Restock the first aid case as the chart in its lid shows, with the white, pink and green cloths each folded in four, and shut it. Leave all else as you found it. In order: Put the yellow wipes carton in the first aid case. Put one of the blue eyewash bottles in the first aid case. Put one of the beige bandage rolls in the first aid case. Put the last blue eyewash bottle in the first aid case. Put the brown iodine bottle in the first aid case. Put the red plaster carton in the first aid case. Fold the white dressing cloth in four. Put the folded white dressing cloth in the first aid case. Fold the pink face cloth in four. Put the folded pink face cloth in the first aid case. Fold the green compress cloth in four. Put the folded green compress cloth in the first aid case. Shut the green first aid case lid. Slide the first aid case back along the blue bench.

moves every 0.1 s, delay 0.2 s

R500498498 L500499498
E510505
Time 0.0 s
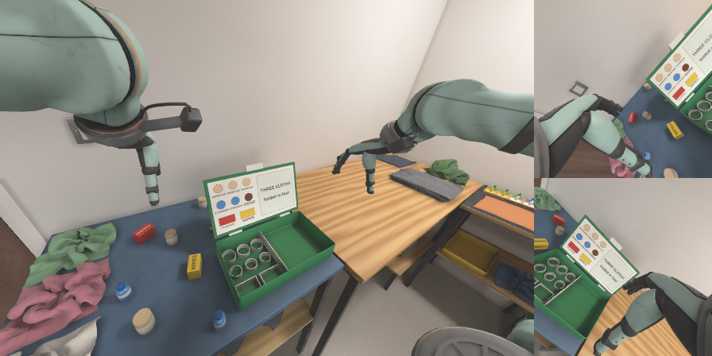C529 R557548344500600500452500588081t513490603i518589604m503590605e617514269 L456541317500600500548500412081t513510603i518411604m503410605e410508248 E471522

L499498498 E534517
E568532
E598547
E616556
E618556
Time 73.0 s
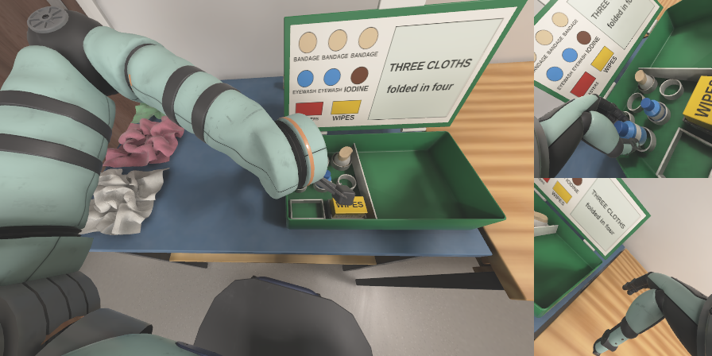C559 R619554282500600500507500600081t513490603i518588605m503589605e616503185 L516581303500600500467501405024t513481604i517443605m504445605e442524314 E514543

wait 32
L498500499
L498502499
L498504499
L498504499e499510502
L498503499
L499504499
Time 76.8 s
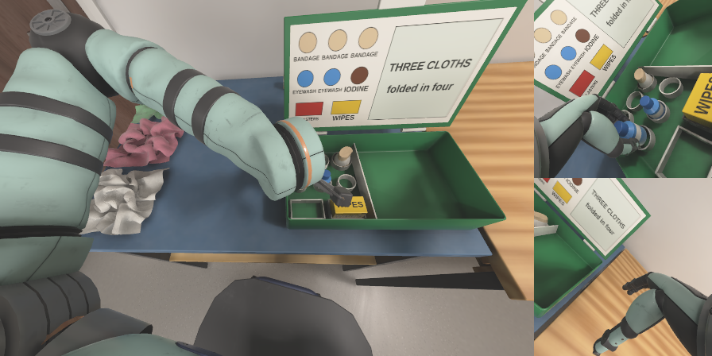C559 R619554282500600500507500600081t513490603i518588605m503589605e616503185 L516582303500600500467500405024t513481604i517443605m504445605e442525314 E514543

L499505499
L499504499
L499503499
L499504499
L499504499
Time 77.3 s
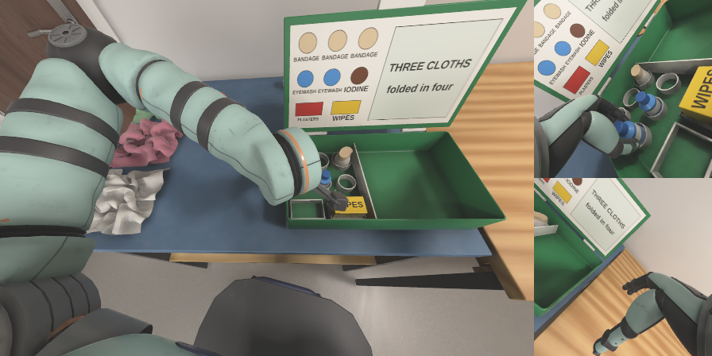C559 R619554282500600500507500600081t513490603i518588605m503589605e616503185 L515585303500600500467500405024t513481604i517443605m504445605e443528315 E514543

hold
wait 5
Lt501494499i500504499m500503499
Lt500499500i500501500m500501500
Lt500501500i500499500m500499500
Lt500501500i500498500m500498500
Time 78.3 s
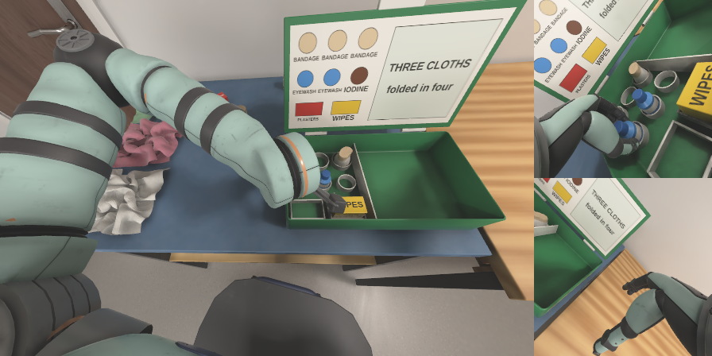C559 R619554282500600500507500600081t513490603i518588605m503589605e616503185 L515587303500600500467501405024t513481604i518443605m504445605e443529315 E514543

Lt500502500i500498500m500497500
Lt500503500i500497500m500497500
Lt500508500i500492500m500490500
Lt500507500i500492500m500490500
Lt500504500
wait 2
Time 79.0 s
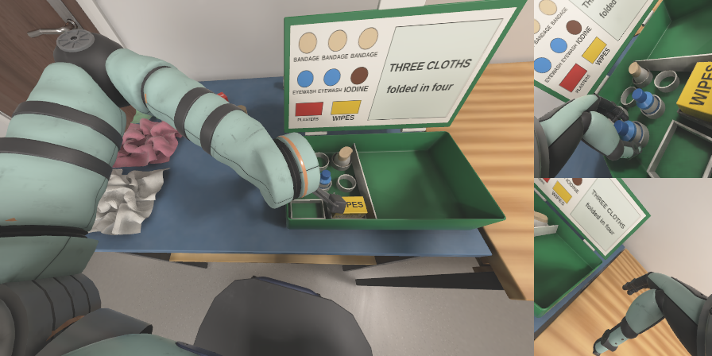C559 R619554282500600500507500600081t513490603i518588605m503589605e616503185 L515587303500600500467501405040t513488604i518435606m503435606e443529315 E514543

hold
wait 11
L499490499
L499481500
L499474499
L498470499t500501500i500499500
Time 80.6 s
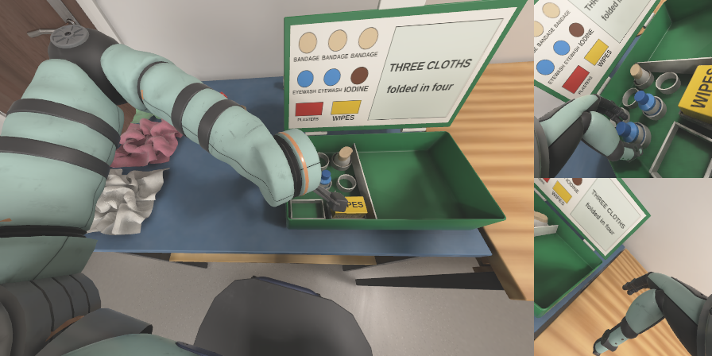C559 R619554282500600500507500600081t513490603i518588605m503589605e616503185 L515585303500600500467501406044t513489604i518433606m503432606e443528315 E514543

L493470501500502500500
L486472505500505500500t500502500i500498500m500498500
L474475510500506500500
L465479513500506501500t500502500i500498500m500498500
L464486515500507501500i500498500m500498500e450511488
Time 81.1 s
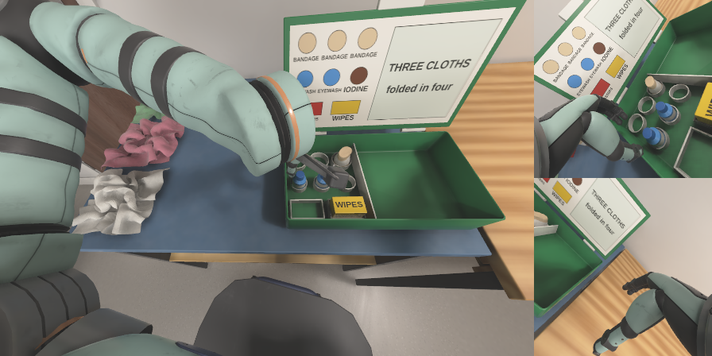C559 R619554282500600500507500600081t513490603i518588605m503589605e616503185 L511570304500600501463501407046t513490604i518431606m503431606e436519312 E514543

L467492517501508502500t500502500i500497500m500498500e456515487
L471496519503509504500e465514487
L475498521505509506500t500502500i500498500m500498500
L476499523505510506500t500502500
L476500525505511506500t500502500i500498500m500498500
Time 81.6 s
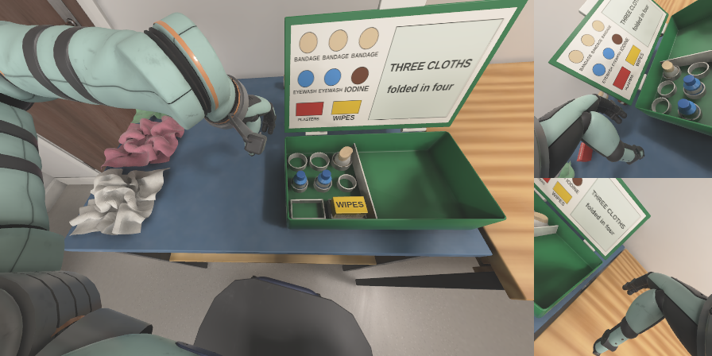C559 R619554282500600500507500600081t513490603i518588605m503589605e617503185 L494565314496600503449501414052t513493604i518428606m503429606e411523305 E514543

L477501527506511506500t500502500
L478501529506510506500t500502500i500498500m500498500
L480501530505510506500
L482501531505510506500t500502500i500498500m500498500
L485502531506511506500
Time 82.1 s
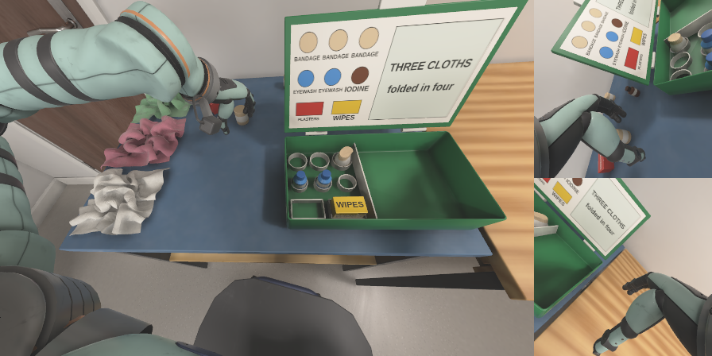C559 R619554282500600500507500600081t513490603i518588605m503589605e617503185 L481565330487598515433502426056t513495604i518426606m503426606e398528298 E514543

L488503530506511506500t500502500i500498500m500498500
L491503529506510506500t500502500
L495504529506510506500
L501508529504507504500
L506514529
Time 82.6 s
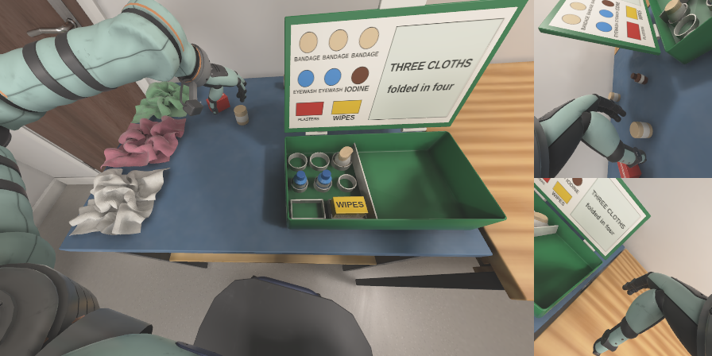C559 R619554282500600500507500600081t513490603i518588605m503589605e617503185 L475567348480594528419500441061t513497605i518424606m503424606e395532296 E514543

L508522525
L507527518501500500500
L504526510
L501523503
L499518500
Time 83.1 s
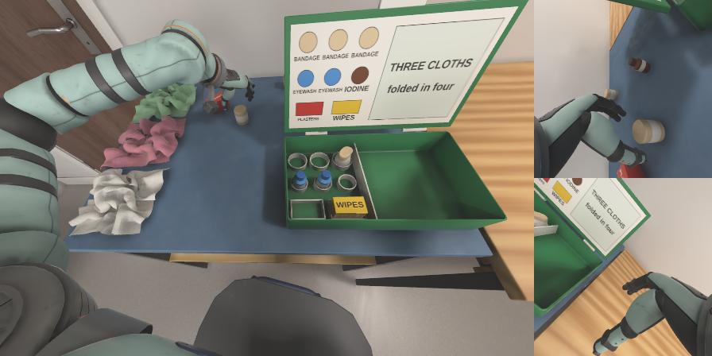C560 R619554282500600500507500600081t513490603i518588605m503589605e616503185 L478579361479593531417499445061t513498605i518424606m503424606e401540302 E514543

L500512499
L500506499
hold
hold
hold
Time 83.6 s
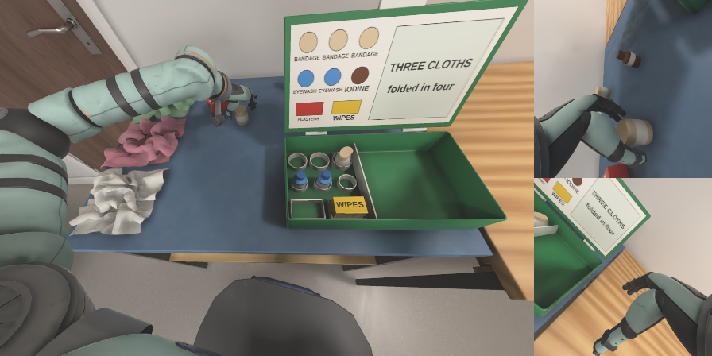C559 R619554282500600500507500600081t513490603i518588605m503589605e617503185 L478587362479593531417500445061t513498605i518424606m503424606e402545302 E514543

hold
hold
L500498498
hold
L500499499
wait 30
Lt500497500i500501500m500503500
Lt500492500i500507500m500508500
Lt500488500i500510500m500512500
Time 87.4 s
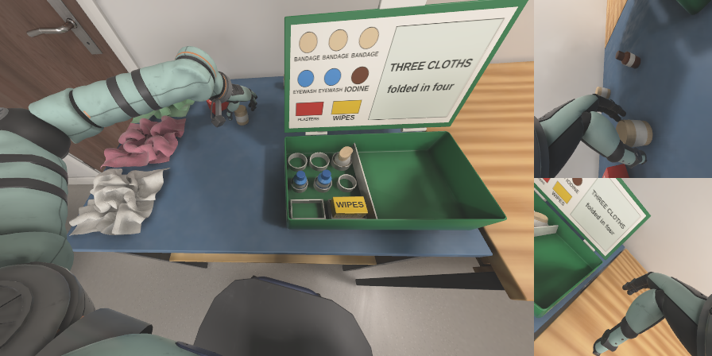C559 R619554282500600500507500600081t513490603i518588605m503589605e617503185 L478587362479593531417500445061t513498605i518424606m503424606e402545302 E514543

Lt500489500i500510500m500512500
Lt500491500i500510500m500505500
Lt500497500i500505500m500505500
Lt500497500i500504500
Lt500499499i500503499m500502499
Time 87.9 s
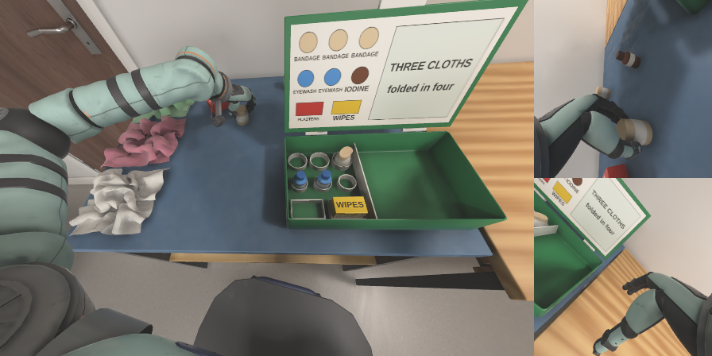C559 R619554282500600500507500600081t513490603i518588605m503589605e617503185 L478587362479593531417500445036t513485605i518436606m503436606e402545302 E514543

Lt500498499i500504499m500502499
Lt500498500
hold
hold
Lt500498500i500502500m500501500
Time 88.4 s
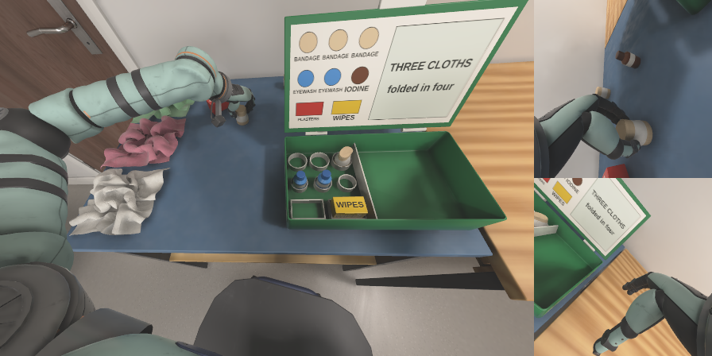C559 R619554282500600500507500600081t513490603i518588605m503589605e617503185 L478587362479593531417500445030t513483604i518441605m503440605e402545302 E514543

hold
Lm500501500
Lm500501500
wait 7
Lt500501500
hold
hold
Lt500499500
Lt500499500
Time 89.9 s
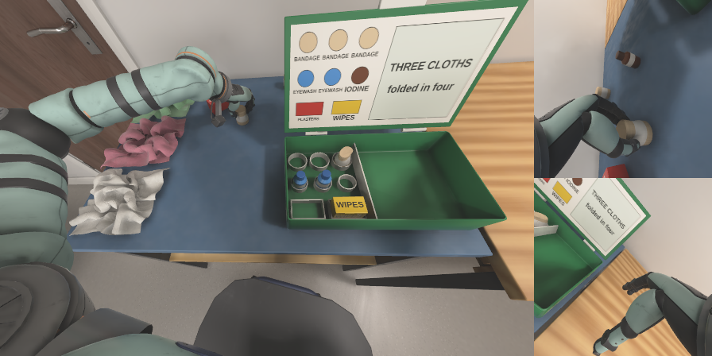C559 R619554282500600500507500600081t513490603i518588605m503589605e617503185 L478587362479593531417500445028t513482604i518442605m503441605e402545302 E514543

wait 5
L499491499
L499484499
L500478499
L500475499
L500474497
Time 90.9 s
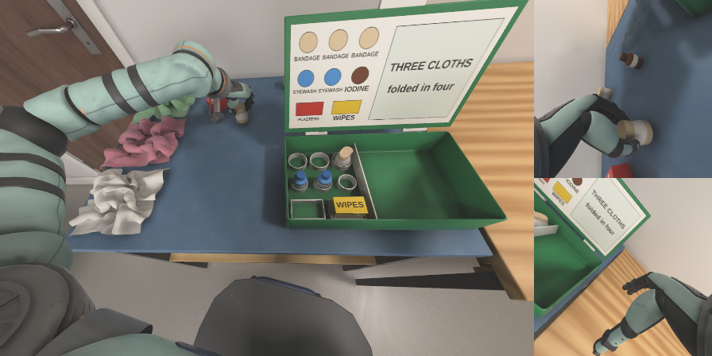C560 R619554282500600500507500600081t513490603i518588605m503589605e617503185 L478584362479593531417500445028t513482604i518442605m503441605e402544302 E514543

L500475493
L501476485
L503477477
L504480471
L506484469
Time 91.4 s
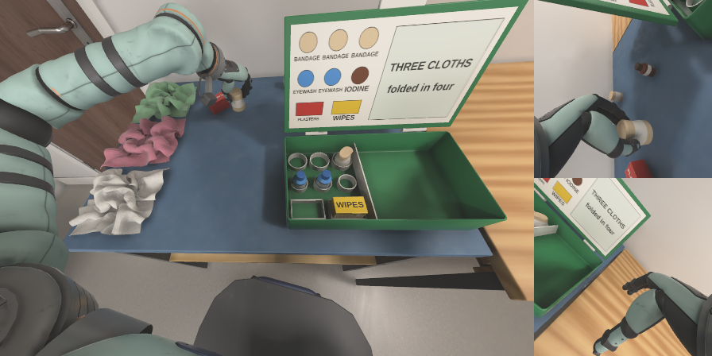C560 R619554282500600500507500600081t513490603i518588605m503589605e617503185 L479571359479593531417500445028t513482604i518442605m503441605e402538302 E514543

L507489471
L509493475
L513496478
L517499480500499500500
L522499481
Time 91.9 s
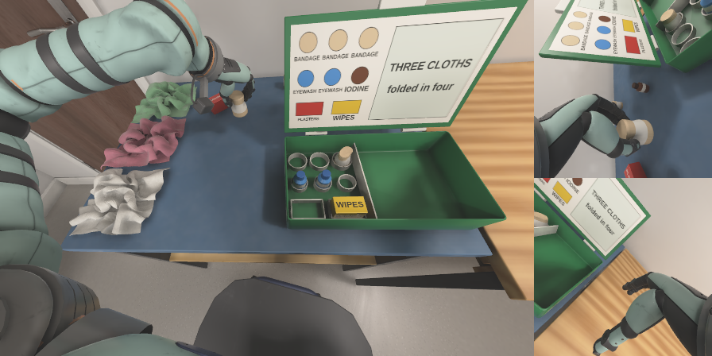C559 R619554282500600500507500600081t513490603i518588605m503589605e617503185 L482564344479593532417500445028t513482604i518442605m503441605e401532300 E514543

L526498482
L528499482499499500500
L529499483
L529499483
L529499483
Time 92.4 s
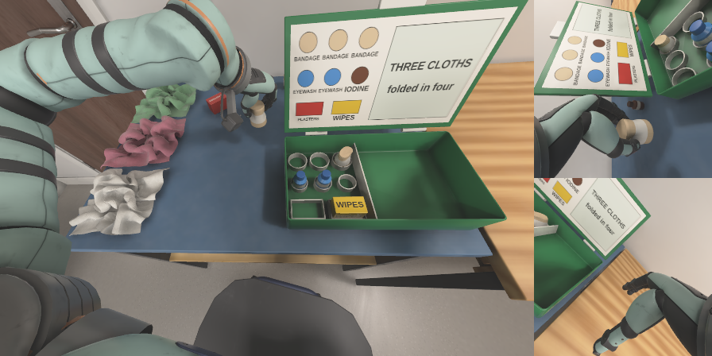C559 R619554282500600500507500600081t513490603i518588605m503589605e617503185 L495564334478593531418500443028t513482604i518442605m503441605e411530307 E514543

L528499482500500500500
L526500482m501499501
L523504481500500500500
L520511481
L515518484t500499500i500501500
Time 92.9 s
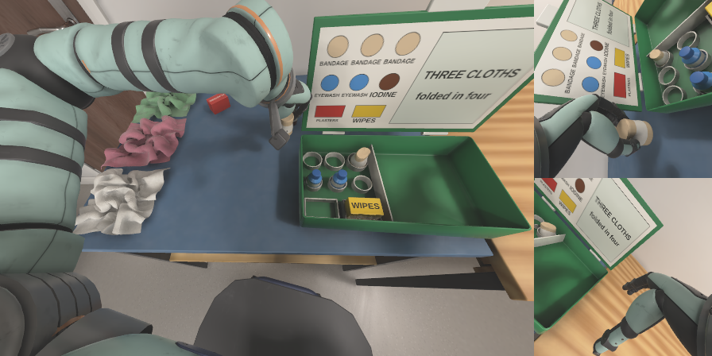C559 R619553282500600500507500600081t513490603i518588605m503589605e617503185 L510564325479593530419500442027t513482604i518443605m503443605e428527312 E514543

L509522488
L503522493
L500519497t500499500
L499514498
L499510498
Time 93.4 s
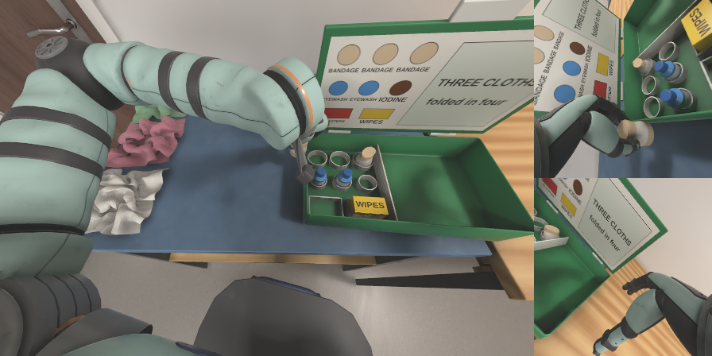C559 R619554282500600500507500600081t513490603i518588605m503589605e616503185 L517574318478593530419500442027t513482605i518443605m503442606e436531315 E514543

L498510499
hold
hold
hold
L497509499
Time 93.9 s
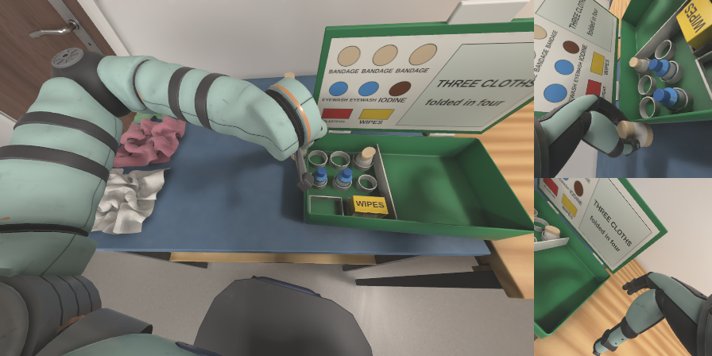C559 R619554282500600500507500600081t513490603i518588605m503589605e617503186 L518577319480593532419502442026t513482605i516444604m503442606e437534316 E514543

hold
hold
hold
hold
hold
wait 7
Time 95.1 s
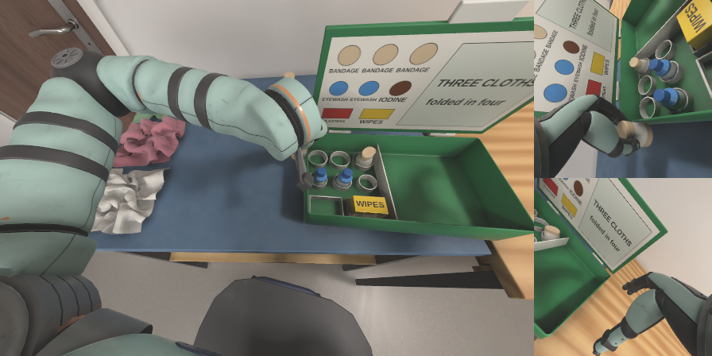C559 R619554282500600500507500600081t513490603i518588605m503589605e617503186 L517577318480593532419503442026t513482605i516444604m504442606e437534316 E514543

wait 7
L496499498
L496490497
L497482496
L498477493500500501500
L499480492t500499500m500501500
L499486494
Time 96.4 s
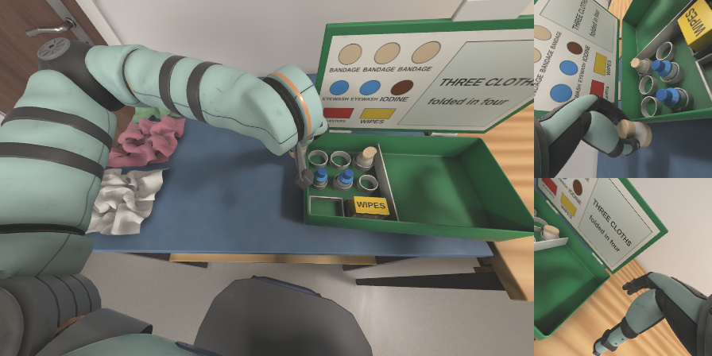C560 R619553282500600500507500600081t513490603i518588605m503589605e616502185 L516573316479593530419500442026t513481605i518443605m504442606e436530314 E514543

L499493497
hold
hold
hold
L499499499
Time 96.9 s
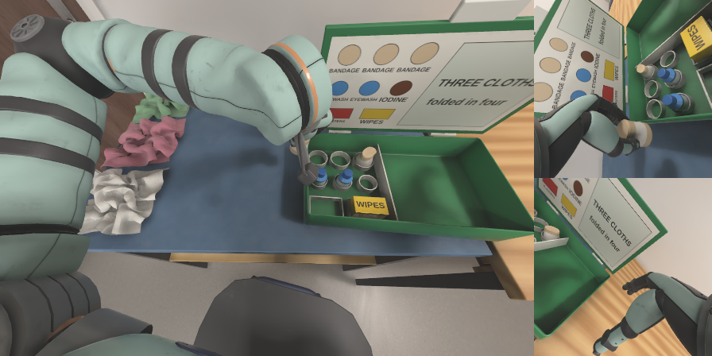C559 R619553282500600500507500600081t513490603i518588605m503589605e616503185 L516567315478593531419500442025t513481605i518443605m504443606e437525314 E514543

hold
hold
L499500500
hold
hold
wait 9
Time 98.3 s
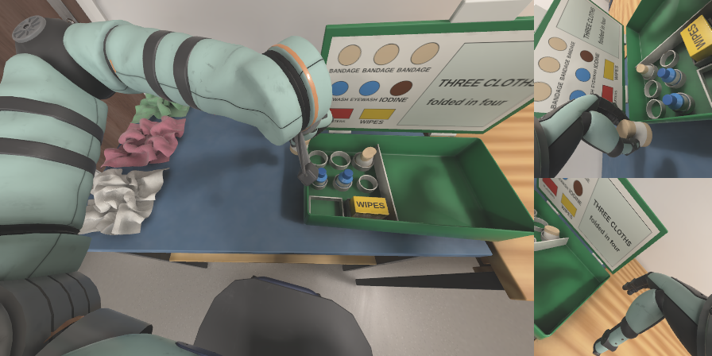C559 R619554282500600500507500600081t513490603i518588605m503589605e616503185 L517567315478593530419500442025t513481605i518443605m504443606e437525314 E514543

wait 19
L500498499
L503497498500501500500
L504497498500502500500
L504497498
L504498498500501499500
L505498498500502499500
L505498498500502500500
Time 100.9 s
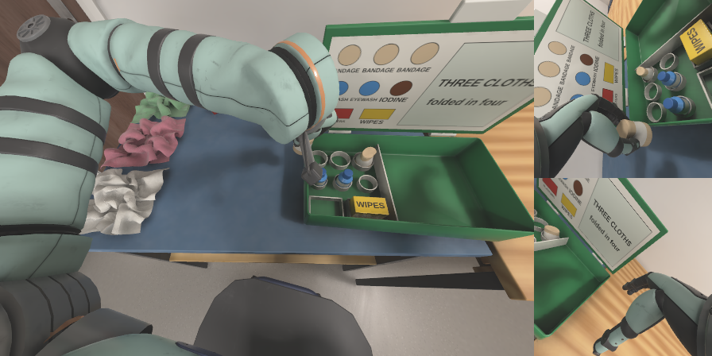C559 R619554282500600500507500600081t513490603i518588605m503589605e616503185 L518567314478593531418500443025t513481605i518443605m504443606e439525314 E514543

L504498499500502500500
L504498499
L504498498501502500500
L504498499
L504499500
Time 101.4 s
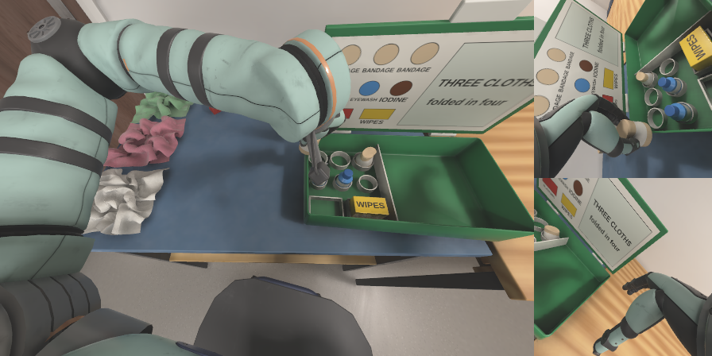C559 R619554282500600500507500600081t513490603i518588605m503589605e616503185 L522567314480593531416500446025t513481605i518443605m504443606e441526314 E514543

L504499500
L504500500500501499500
L504500500
L504499500500501500500
L505499500
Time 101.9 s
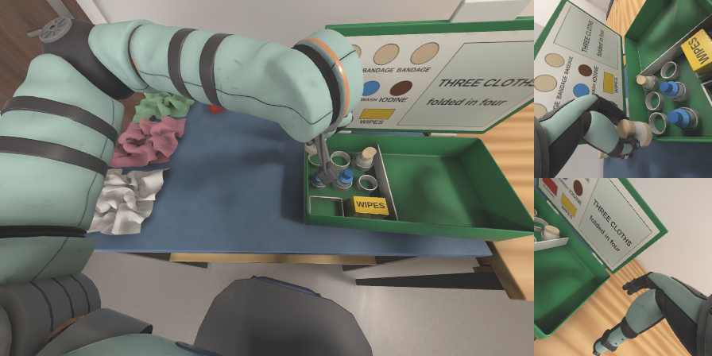C559 R619554282500600500507500600081t513490603i518588605m503589605e616503185 L525567314480593532415500448025t513481605i518443605m504443606e443526314 E514543

L504500500
L503501501
L502502502
L502502502
L502502502
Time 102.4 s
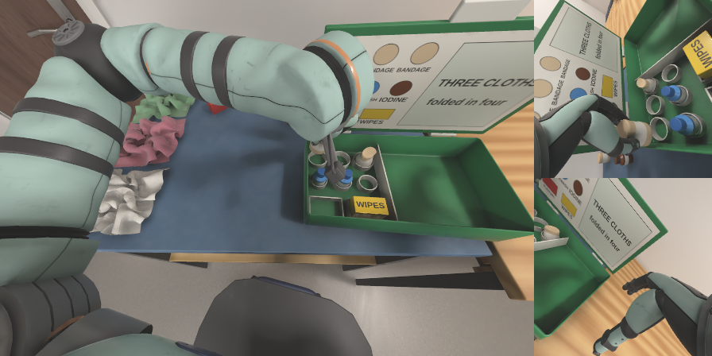C559 R619554282500600500507500600081t513490603i518588605m503589605e616503185 L527568315481593532414500448025t513481605i518443605m504443606e446527315 E514543

L502502502
L502502502
L502502502
L501502502
L500503501
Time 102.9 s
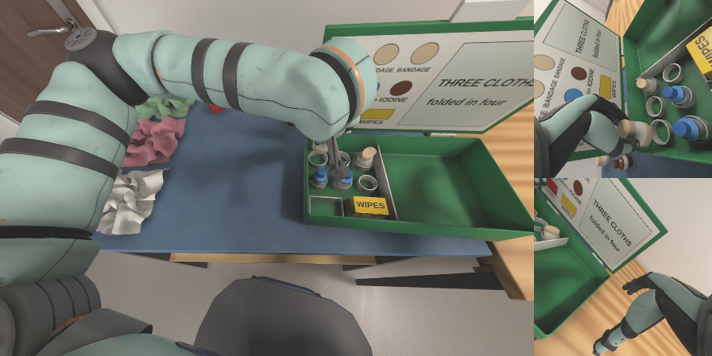C559 R619554282500600500507500600081t513490603i518588605m503589605e616503185 L529570317481593532414500448025t513481605i518443605m504443606e447529315 E514543

L499504501
L499504501
L499504500
L499504500
L499503501
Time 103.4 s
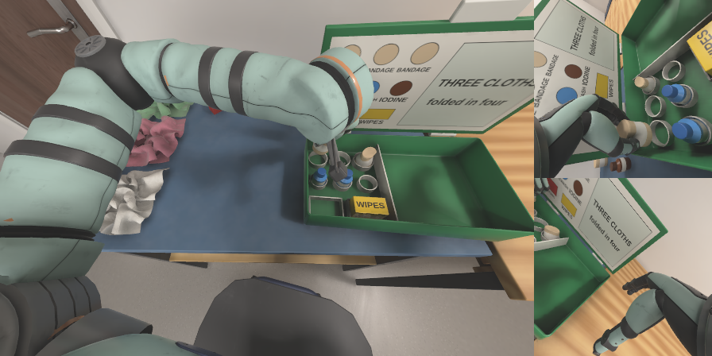C559 R619554282500600500507500600081t513490603i518588605m503589605e616503185 L530572318481593532414500448025t513481605i518443605m504443606e447532315 E514543

L499503501
L499504500
L499504500
L498504500
L498504499
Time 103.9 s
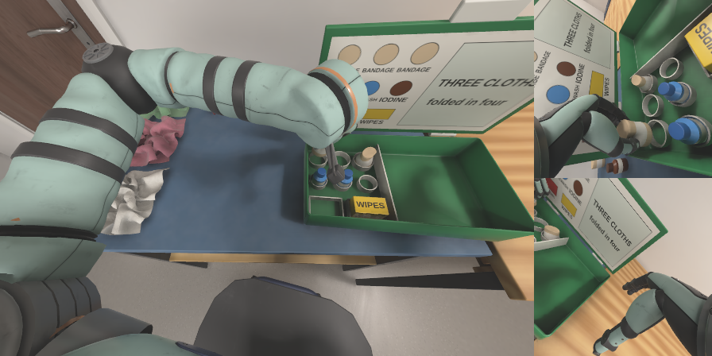C559 R619554282500600500507500600081t513490603i518588605m503589605e616503185 L530575319481593532414500448025t513481605i518443605m504443606e447534315 E514543

L499504499
L499504500
L499503500
L499501499
hold
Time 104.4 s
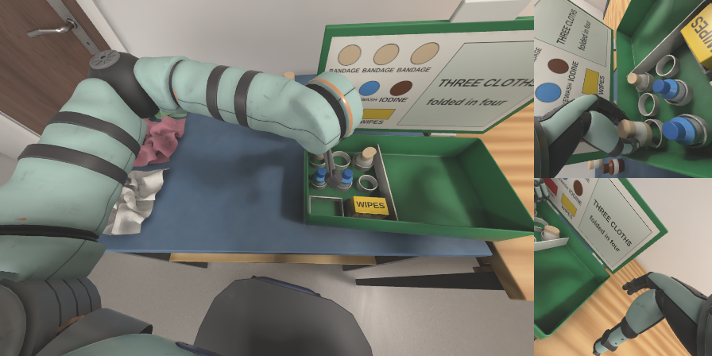C559 R619554282500600500507500600081t513490603i518588605m503589605e616503185 L530578319481593532414500448025t513481605i518443605m504443606e447536316 E514543

hold
hold
hold
hold
L499498499
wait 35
L498500499
L498503499
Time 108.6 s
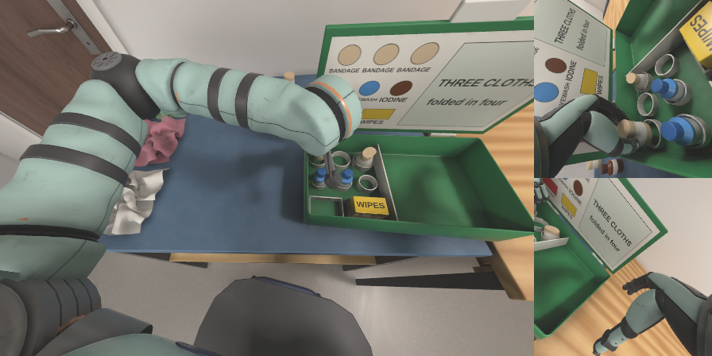C559 R619554282500600500507500600081t513490603i518588605m503589605e616503185 L530579319481593532414500448025t513481605i518443605m504443606e447536316 E514543

L499504499
L499504499
L499504499
L499504499
L499504499
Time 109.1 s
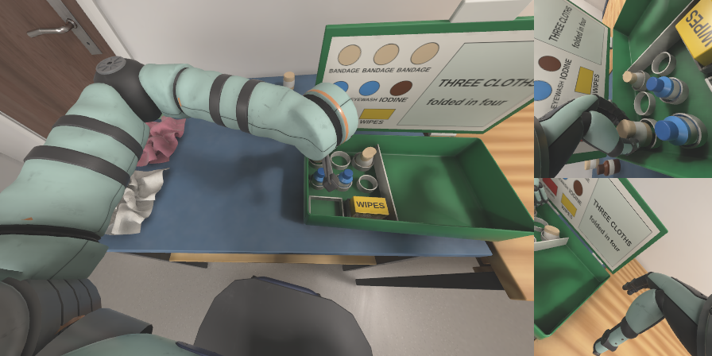C559 R619554282500600500507500600081t513490603i518588605m503589605e616503185 L530581319481593532414500448025t513481605i518443605m504443606e447538316 E514543

L499504499
L499504500
L499504500
L499503499
L499501499
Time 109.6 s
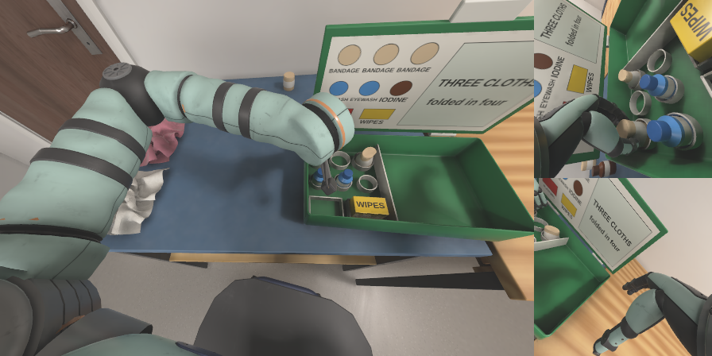C559 R619554282500600500507500600081t513490603i518588605m503589605e616503185 L530584319481593532414500448025t513481605i518443605m504443606e447540316 E514543

hold
hold
hold
hold
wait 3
Lt500502500i500497501m500497500
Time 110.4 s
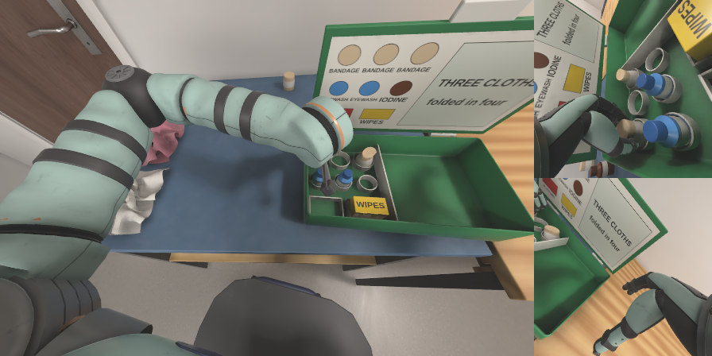C559 R619554282500600500507500600081t513490603i518588605m503589605e616503185 L530585319481593532414500448025t513481605i518443605m504443606e447541316 E514543

Lt500505500i500493501m500493500
Lt500506500i500491500m500492500
hold
hold
Li500499500
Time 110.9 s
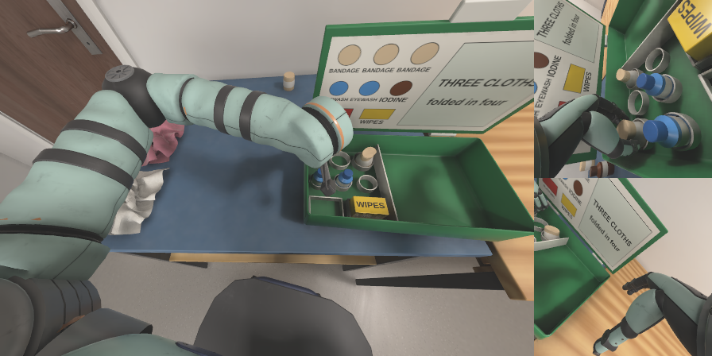C559 R619554282500600500507500600081t513490603i518588605m503589605e616503185 L530585319481593532414500448035t513485605i518438606m503437606e447541316 E514543

hold
hold
hold
hold
hold
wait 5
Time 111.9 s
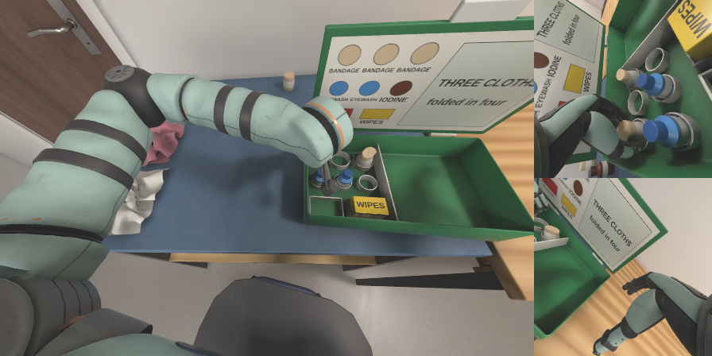C559 R619554282500600500507500600081t513490603i518588605m503589605e616503185 L530585319481593532414500448040t513487605i518434605m503434606e447541316 E514543

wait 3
L499492499
L499484499
L499477498
L499472496
L501468491
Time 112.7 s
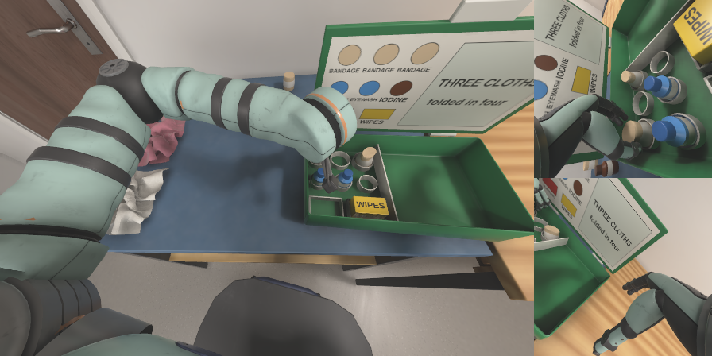C559 R619554282500600500507500600081t513490603i518588605m503589605e616503185 L530581319481593532414500448040t513487605i518434605m503434606e447539316 E514543

L503467487
L504472489501498497500
L504478493502496494500
L504482496502495492500
L503483497503494491500
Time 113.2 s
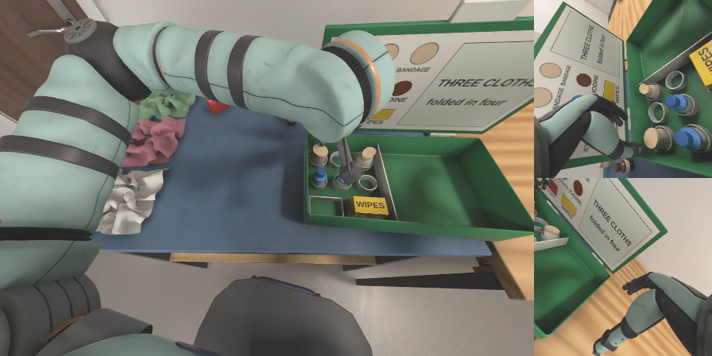C559 R619554282500600500507500600081t513490603i518588605m503589605e616503185 L532566314483593533415503447040t513487605i518434605m503434606e449527314 E514543

L503484497503494491500
L503485497503494491500
L503486497504493491500
L503488497504493491500
L503489497503494491500
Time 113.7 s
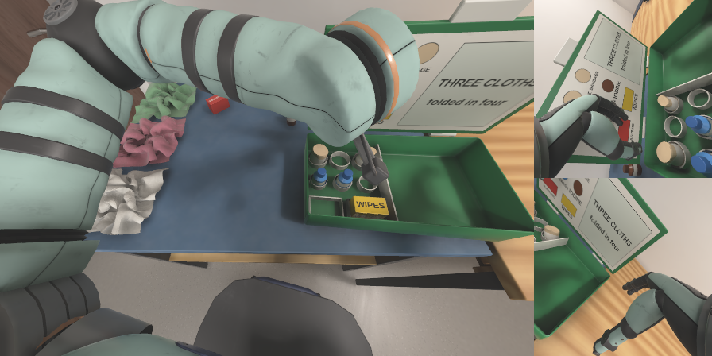C559 R619554282500600500507500600081t513490603i518588605m503589605e616503185 L535558313495593537424520438040t513487605i518434605m503434606e451522313 E514543

L503490498503494491500
L502491498503493490500
L502491497504493490500
L503493497504494491500
L503495498503494491500
